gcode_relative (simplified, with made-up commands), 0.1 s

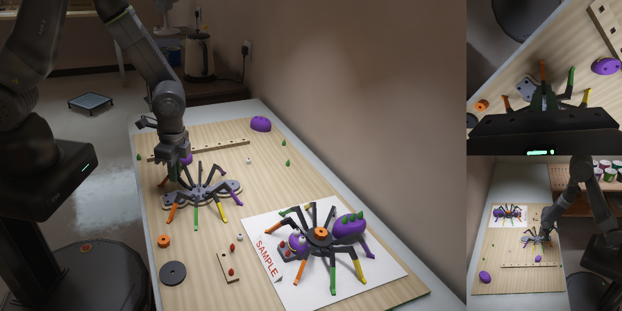R 439 67 866, -3 0 -100, 10 100 -1, 7. Base. Camera 708 -548 1399, -14 81 -57, 98 19 2

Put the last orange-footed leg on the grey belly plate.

G91 G1 X-0.1 Y0.1 Z-2.3 A0.0 B0.0 C0.0 S0.0
